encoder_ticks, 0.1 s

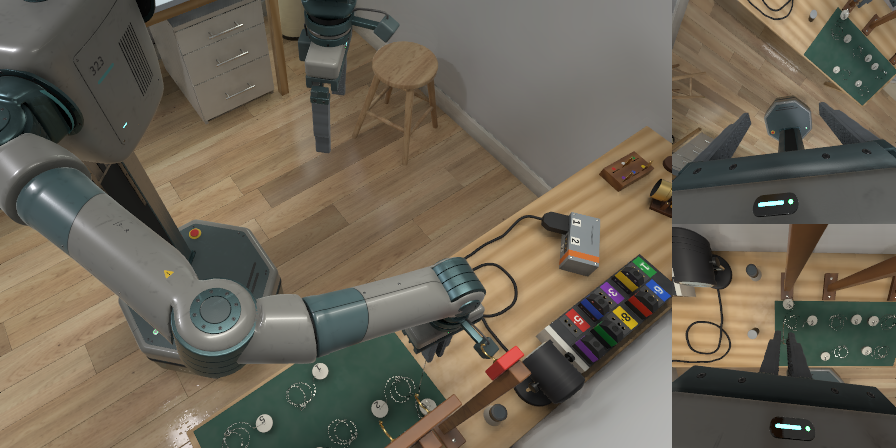R joints 85 31 -98 62 -94 78 -95, 771 -315 960, 6 -7 -100, -80 -60 0, 12. L joints 110 14 -86 99 -70 95 -93, 522 -25 1250, 0 0 -100, 0 -100 0, 128. Torso joints 807. Camera 642 -597 1849, -10 51 -86, 98 19 -1
3020,2406,931,2755,977,2936,965,12,3300,2203,1069,3176,1257,3131,991,128,807

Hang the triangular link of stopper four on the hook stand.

3069,2430,941,2795,988,2975,888,10,3300,2203,1069,3176,1257,3131,992,128,807
